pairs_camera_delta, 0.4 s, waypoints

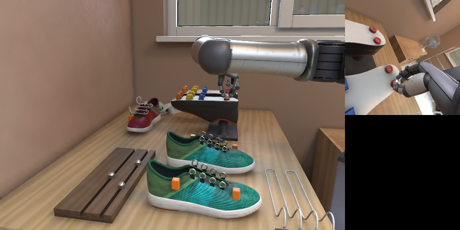R 202 -77 1055, 0 96 27, 98 -6 20, 11, tips 13 27 105, 20 51 105, 5 51 105, -8 36 47. Base. Camera 382, 0 -96 -27

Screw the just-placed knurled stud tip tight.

position x=+1 y=+0 z=+0 rotation rx=-0.1 ry=-17.8 rz=-4.7 grip=+8 thumb thumb_x=+0 thumb_y=-5 thumb_z=+0 index index_x=+0 index_y=+5 index_z=+0 middle middle_x=+0 middle_y=+5 middle_z=+0 ring ring_x=+0 ring_y=+0 ring_z=+0 | base forward=+0 left=+0 turn_left=+0.0
